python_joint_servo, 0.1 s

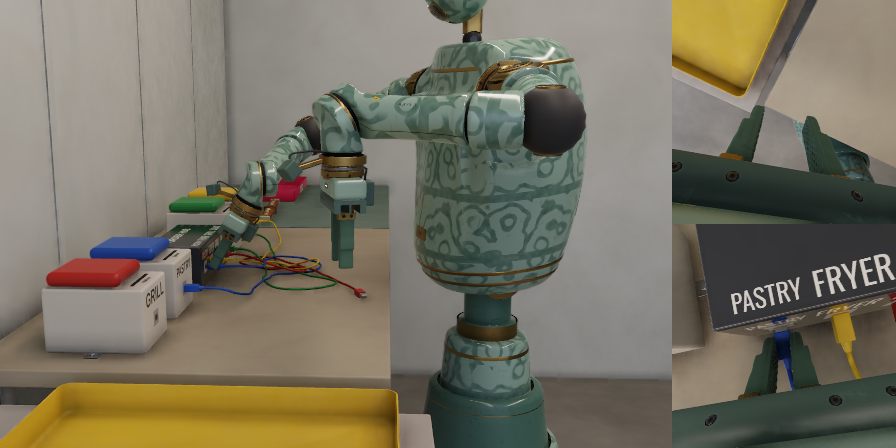R joints 73 34 -92 95 65 -87 -68, 553 -182 55, 48 -12 -87, -27 -96 -1, 15. L joints 77 76 -73 116 121 -110 75, 393 378 184, 1 0 -100, -1 -100 0, 42. Torso joints 383. Base. Camera 631 1486 443, -20 -96 -18, -98 20 0
right.servo_j([1.269, 0.600, -1.607, 1.661, 1.135, -1.516, -1.184])
right.gripper.move(0.015)
left.servo_j([1.342, 1.327, -1.282, 2.024, 2.116, -1.927, 1.302])
left.gripper.move(0.042)
torso.move(0.383)
base.move(0.000, 0.000, 0.000)

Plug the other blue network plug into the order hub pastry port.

right.servo_j([1.268, 0.591, -1.602, 1.621, 1.114, -1.493, -1.204])
right.gripper.move(0.000)
left.servo_j([1.343, 1.320, -1.283, 2.015, 2.117, -1.930, 1.302])
